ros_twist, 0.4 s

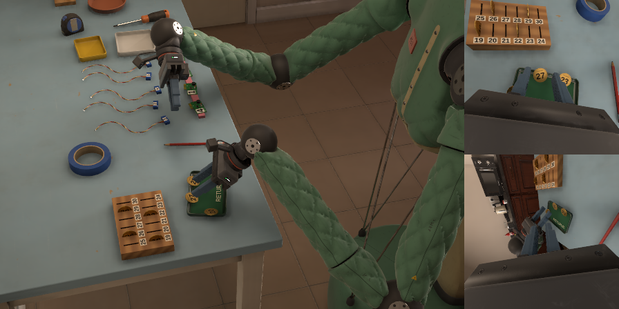R 778 12 177, -8 87 -48, 22 -45 -86, 16. L 729 195 58, 71 -6 -70, -9 -100 -1, 42. Camera 755 1420 1247, -7 -75 -66, -100 8 1

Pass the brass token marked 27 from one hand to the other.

right_twist: {linear: {x: -0.001, y: 0.000, z: 0.001}, angular: {x: 0.01, y: 0.01, z: 0.01}}
right_gripper: {position: 0.016}
left_twist: {linear: {x: 0.001, y: -0.002, z: -0.005}, angular: {x: 0.00, y: 0.00, z: 0.00}}
left_gripper: {position: 0.042}
